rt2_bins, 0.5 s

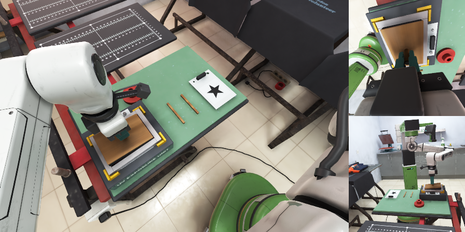R 682 92 140, 0 1 -100, 94 -34 0, 15. Base. Head -56 63. Camera 477 143 537, 25 -38 -89, -83 -55 0

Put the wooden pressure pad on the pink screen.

0 128 127 129 118 132 128 254 128 128 128 128 128
